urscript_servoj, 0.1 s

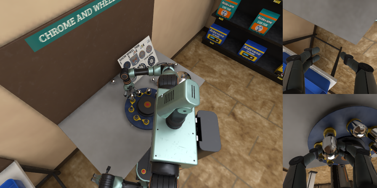R joints -13 52 102 68 -95 150, 315 -399 127, -22 26 -94, -77 -64 0, 36, tips 0 -27 145, 12 27 147, -12 26 146. L joints -12 5 127 4 -94 -12, 414 250 161, 34 0 -94, -91 25 -33, 52, tips 0 35 146, 12 -34 146, -12 -34 146. Torso joints 847. Base. Camera 161 240 1292, 6 -50 -87, -99 -12 0
servoj([-0.2325, 0.9070, 1.7859, 1.1801, -1.6529, 2.6189]) # right
rq_move(182) # right
set_thumb([0.000, -0.027, 0.145]) # right
set_index([0.012, 0.027, 0.147]) # right
set_middle([-0.012, 0.026, 0.146]) # right
servoj([-0.2125, 0.0799, 2.2111, 0.0646, -1.6436, -0.2062]) # left
rq_move(150) # left
set_thumb([0.000, 0.035, 0.146]) # left
set_index([0.012, -0.034, 0.146]) # left
set_middle([-0.012, -0.034, 0.146]) # left
set_torso([0.847])
set_base([0.000, 0.000, 0.0000])

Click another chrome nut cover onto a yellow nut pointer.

servoj([-0.2298, 0.8848, 1.7721, 1.1574, -1.6562, 2.5936]) # right
rq_move(212) # right
set_thumb([0.000, -0.006, 0.137]) # right
set_index([0.012, 0.008, 0.141]) # right
set_middle([-0.012, 0.009, 0.141]) # right
servoj([-0.2135, 0.0805, 2.2115, 0.0654, -1.6428, -0.2059]) # left
rq_move(148) # left
set_thumb([0.000, 0.034, 0.146]) # left
set_index([0.012, -0.034, 0.147]) # left
set_base([0.000, 0.000, 0.0001])
